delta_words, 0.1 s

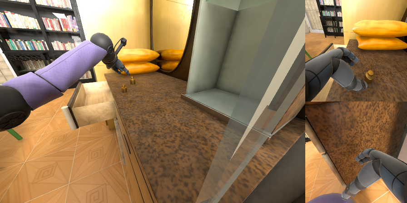R 161 371 -48, -73 66 16, 25 5 97, 83, tips 17 -11 104, 26 92 107, 7 92 107. L -156 98 561, 45 74 50, 73 1 -68, 58, tips 16 -4 106, 26 -77 107, 7 -77 107. Head 18 26. Camera 831, 0 44 90, 100 0 0

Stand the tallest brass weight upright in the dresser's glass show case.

R right 0 L right 3 down 4 away 2 tipaway 0 open 1t500500501i500501500m500500500 E500500
